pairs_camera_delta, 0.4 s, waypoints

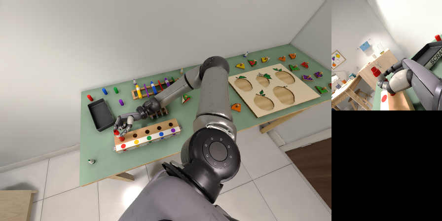R -188 92 512, -25 84 -49, -97 -21 12, 6, tips 13 26 104, 13 52 105, 5 37 55, -8 35 48. Base. Head -48 58. Camera 578, 0 -52 -85

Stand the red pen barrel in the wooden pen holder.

position x=+0 y=+3 z=+5 rotation rx=+2.4 ry=+0.2 rz=-0.1 grip=-6 thumb thumb_x=+0 thumb_y=+4 thumb_z=-1 index index_x=+1 index_y=-6 index_z=-2 middle middle_x=+0 middle_y=+0 middle_z=+0 ring ring_x=+0 ring_y=+0 ring_z=+0 | base forward=+0 left=+0 turn_left=+0.0 | head pan=+0.1 tilt=+0.0
